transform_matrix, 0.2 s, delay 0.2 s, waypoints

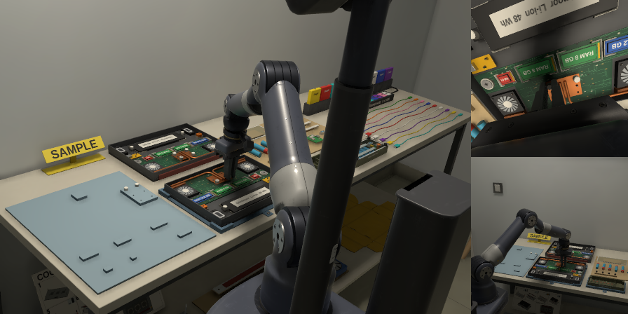R 561 -316 38, 1 0 -100, -1 100 0, 10. Base. Camera -409 768 809, 59 -67 -44, -71 -70 10
matrix: -1.000 -0.007 0.012 0.561 -0.007 1.000 0.000 -0.316 -0.012 0.000 -1.000 0.038; gripper: 0.010
base: 0.000 0.000 0.000

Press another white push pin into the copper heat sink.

matrix: -1.000 -0.003 0.004 0.561 -0.003 1.000 -0.005 -0.316 -0.004 -0.005 -1.000 0.035; gripper: 0.006
